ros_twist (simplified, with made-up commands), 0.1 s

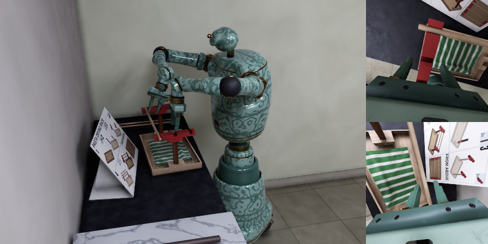R 517 -49 260, 45 12 -89, 89 -12 43, 33. L 475 170 255, 13 -1 -99, -13 -99 0, 68. Base. Camera 1024 1697 1002, -33 -85 -41, -93 38 -3

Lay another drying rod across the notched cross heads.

right_twist: {linear: {x: -0.020, y: -0.135, z: -0.001}, angular: {x: 0.09, y: 0.28, z: -0.51}}
right_gripper: {position: 0.031}
left_twist: {linear: {x: -0.002, y: 0.004, z: 0.017}, angular: {x: -0.02, y: -0.04, z: 0.00}}
left_gripper: {position: 0.068}
cmd_vel: {linear: {x: 0.000, y: 0.000}, angular: {z: 0.00}}
